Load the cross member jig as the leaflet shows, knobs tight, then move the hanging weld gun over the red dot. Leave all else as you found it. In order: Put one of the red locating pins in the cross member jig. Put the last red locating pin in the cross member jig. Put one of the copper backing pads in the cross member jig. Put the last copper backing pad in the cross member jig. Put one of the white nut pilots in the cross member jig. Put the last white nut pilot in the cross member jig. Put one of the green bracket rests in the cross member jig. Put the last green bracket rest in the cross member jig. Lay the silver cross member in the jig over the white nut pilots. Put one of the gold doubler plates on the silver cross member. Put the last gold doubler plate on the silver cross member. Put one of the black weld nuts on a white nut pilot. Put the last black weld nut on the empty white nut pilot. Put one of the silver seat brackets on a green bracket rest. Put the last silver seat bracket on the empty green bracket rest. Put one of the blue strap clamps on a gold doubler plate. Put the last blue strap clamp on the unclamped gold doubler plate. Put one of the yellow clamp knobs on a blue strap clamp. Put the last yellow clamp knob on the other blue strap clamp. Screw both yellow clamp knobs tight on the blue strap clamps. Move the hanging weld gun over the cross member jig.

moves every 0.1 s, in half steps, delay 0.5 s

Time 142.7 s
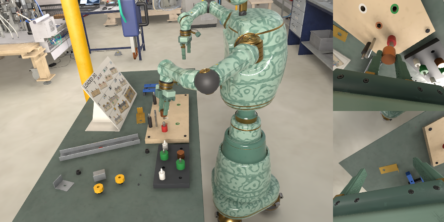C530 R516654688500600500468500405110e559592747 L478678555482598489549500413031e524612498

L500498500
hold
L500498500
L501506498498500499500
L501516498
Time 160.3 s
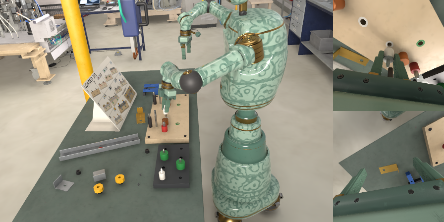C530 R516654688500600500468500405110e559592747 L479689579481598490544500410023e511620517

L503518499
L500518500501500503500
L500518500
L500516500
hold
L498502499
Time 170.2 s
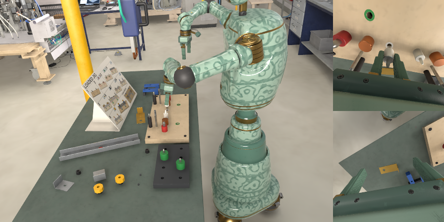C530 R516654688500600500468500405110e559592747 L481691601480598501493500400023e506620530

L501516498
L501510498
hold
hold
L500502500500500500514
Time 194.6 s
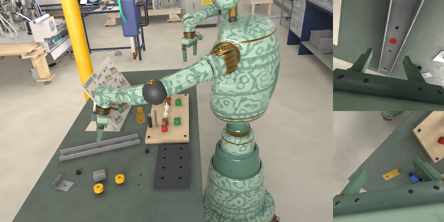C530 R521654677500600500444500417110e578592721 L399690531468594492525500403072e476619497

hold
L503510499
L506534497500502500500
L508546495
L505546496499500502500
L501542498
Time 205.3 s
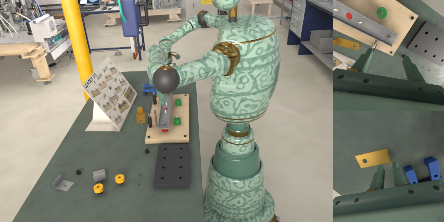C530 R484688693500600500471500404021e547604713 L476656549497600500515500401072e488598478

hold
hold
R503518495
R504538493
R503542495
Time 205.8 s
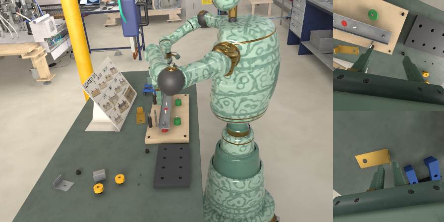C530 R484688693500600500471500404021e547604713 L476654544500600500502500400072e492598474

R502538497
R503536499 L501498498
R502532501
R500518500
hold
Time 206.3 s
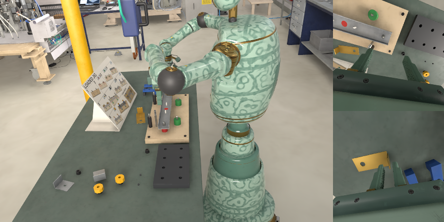C530 R484693692501600500471500404021e546606713 L476654544500600500501500400072e492598474

hold
hold
hold
R502500501500500500480
hold
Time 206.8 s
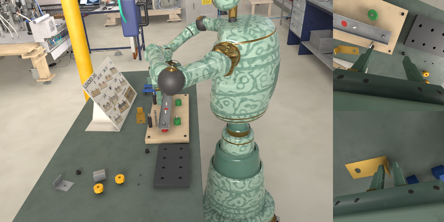C530 R484701691501600500471500404021e544611712 L476654544500600500501500400072e492598473

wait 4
R499464497
R500432488
R499428458500496500500
R503442425500494500500
R500458405500492500500
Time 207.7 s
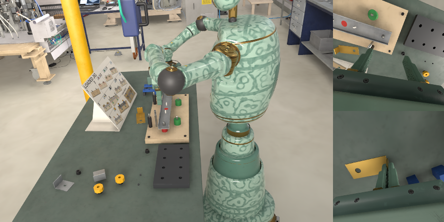C530 R484701692500600500471500404003e545611712 L476654544500600500501500400072e492598473

R499468395500490500500 L500500500
R500472393500492500500e457480467
R500474393499492502500e452480460
R502474394497490501500e453488458
R503474393498490499500
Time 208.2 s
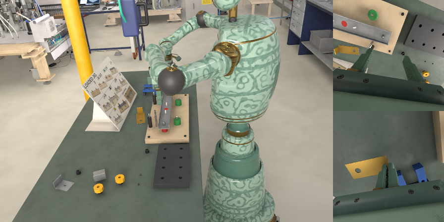C530 R484686680500600500473500404003e545604712 L476654544500600500501500400072e492598473

R500476393500492500500
R500478393500492500500
R502480394500492500500
R502484394499490502500
R502488394499490502500
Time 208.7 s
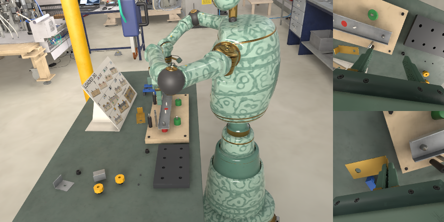C530 R484679651500600500482500402003e532599702 L476654544500600500501500400072e492598474

R501494403500492500500
R500508433
R501522466499498502500
R502518489
hold
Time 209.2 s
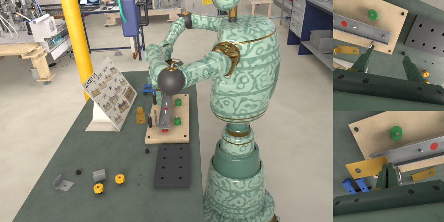C530 R484675621500600500490500400003e518598685 L476654544500600500501500400072e492598474

hold
hold
R494506503501498498500
R488514505500498496500
R492518502
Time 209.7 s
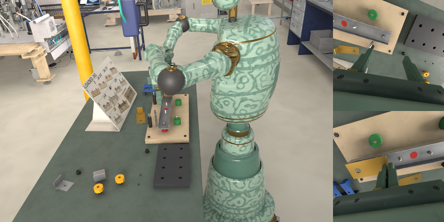C530 R485678609500600500493500400003e512600672 L476654544500600500501500400072e492598474

R497520501
R502520501
R502522501
R500526500
R500520500
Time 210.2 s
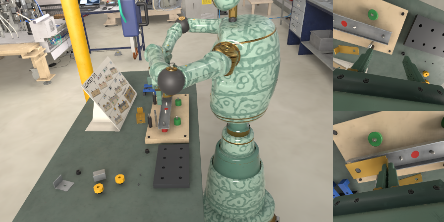C530 R483680609502600500494500400003e512601672 L476654544500600500501500400072e492598473

R502510501
hold
hold
R502502501501500498500
hold
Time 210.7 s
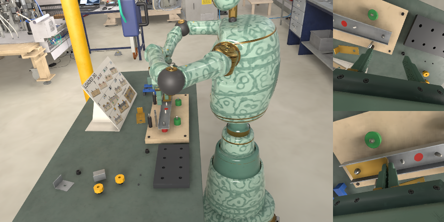C530 R483686609502600500494500400003e511606671 L476654544500600500501500400072e492598473

R502504501501500498517
hold
R500500500
hold
hold
hold
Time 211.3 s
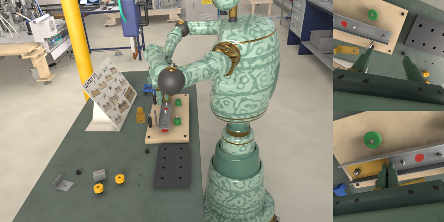C530 R483687609501600500494500400007e511606671 L476654544500600500501500400072e492598473

R502464501 L487512525500498500460
R504432505 L471526553500496500460
R515430530500506500500 L463534571500496500462
R529442557500514500500 L460538579500496500500
R542456574500516500500 L458540582500496500500
R549468582500518500500e551484586 L457540584502496501500
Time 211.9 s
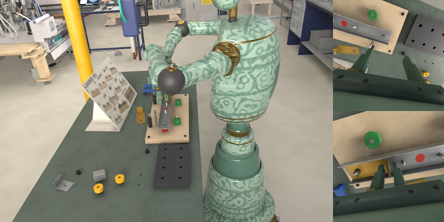C530 R483686609502600501494501400020e511606670 L476654545500600500501500400071e492598473

R550474588500520500500 L458540582502496501500
R550474588500520500500 L457540581502496501500
R549474587501520498500 L457540581502496501500
R550474588501520498500 L458540582502496501500
R550474588501520498500 L458540582502496501500
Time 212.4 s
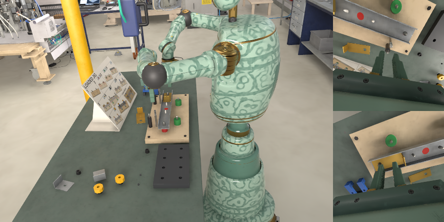C530 R490670622501600500484500401020e517595683 L465665565501600499505499400020e478600492

R550474588501520498500 L456540583502496501500
R550474588501520498500 L458538580502496501500
R551474586501520498500 L462536573501496503500
R551476583501518498500 L472528555
R546478579503518499500 L480518537
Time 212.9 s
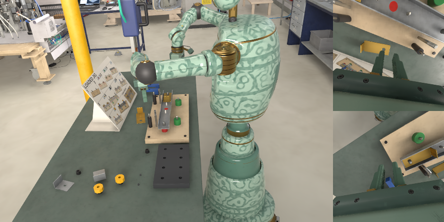C530 R503663646500600500466500406020e537591705 L453676588501600499509499400020e469606516

R534482560503514499500 L490508517
R523488537501508498500 L497502505502498501500
R510494518501504498500
R503498506 L498500499502500501500
hold
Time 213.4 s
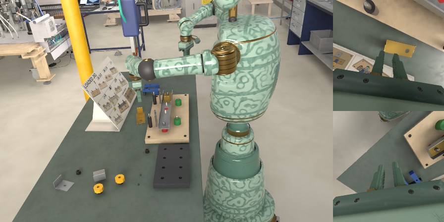C530 R517656670500600499449499414020e566590719 L444686606501600499512498401020e468613540

L501498498
hold
L500502500
L496526500
L492550498497502501500
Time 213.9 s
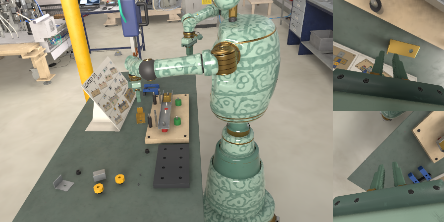C530 R521654677500600500445500417020e578592722 L443686608500600500512500401020e469614542

L495556497
L498550499
L500544500
L502538501
L500522500
hold
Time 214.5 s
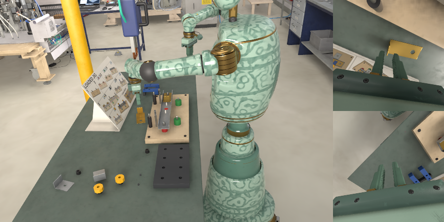C530 R521654677500600500445500417020e577592721 L442692607500600499512499401020e470617544

hold
hold
L500498500500498500480
hold
hold
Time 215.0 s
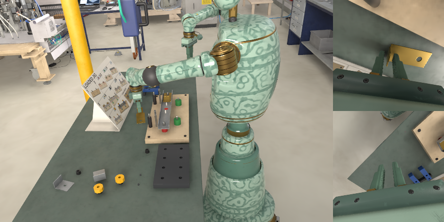C530 R521654677500600500445500417020e577592721 L442703607500600498511498401020e471624547

hold
hold
hold
L503464499
L506430494500502500500e486464476
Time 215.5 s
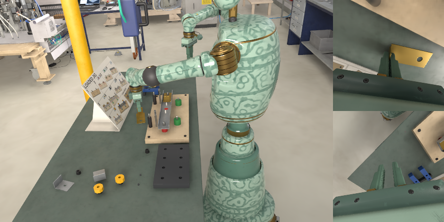C530 R521654677500600500445500417020e577592721 L441703607500600498512498401003e471624547

L520412482500504500500
L535412468500504500500
L546416458498506499500
L555422451499508497500
L560426445499508497500
L562434442498508499500
L568456436498510499500
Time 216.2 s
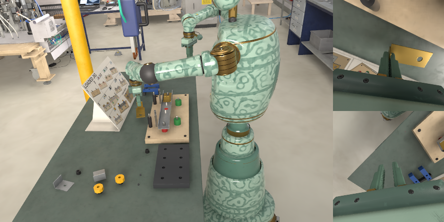C530 R521654677501600500445500417020e577592721 L443691606499600499511499401003e469617541

L576480431499510497500
L578494427499510497500
L577502429498510499500
L565524441498508499500
L549546457498506499500
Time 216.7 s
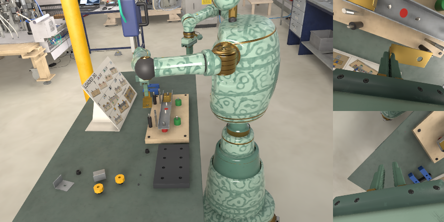C530 R521654677500600500445500417020e577592722 L457670592499600500504500400003e468603521

L526552476
L510540492
L503522499
hold
L501498498
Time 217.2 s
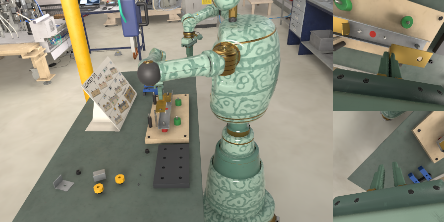C530 R521654677500600500445500417020e577592722 L477670574499600500495500400003e472603503

L501498498
L500500500
L496506500500502500500
L491514499
L494518499501502498500
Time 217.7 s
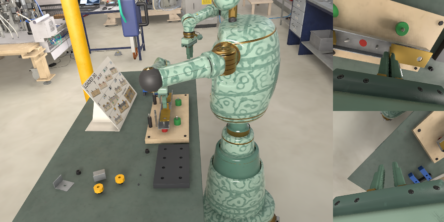C530 R521654677500600500445500417020e577592721 L480679571500600500494500400003e473607501

L500520500
L502520501
L500520500
L500526500
L500526500
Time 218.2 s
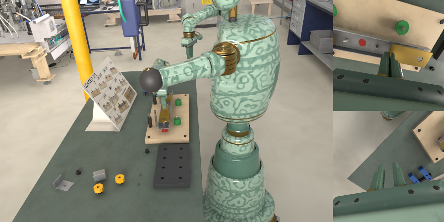C530 R521654677500600500445500417020e577592721 L479681571500600500493500400003e473608501

hold
L502500501
L502500501
hold
L501500498500500500517
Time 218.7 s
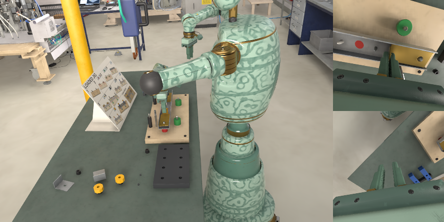C530 R521654677500600500445500417020e577592721 L479687571501600500492500400003e473612501

hold
hold
hold
hold
hold
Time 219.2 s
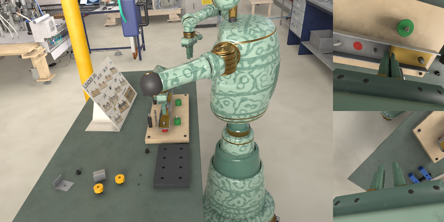C530 R521654677500600500445500417020e577592721 L479689571501600500492500400003e473612502

L501464498500498500508e502488492
L498430492
L486428464500490500500
L476442435500482500500
L466464412500476500500
L462490403498472499500
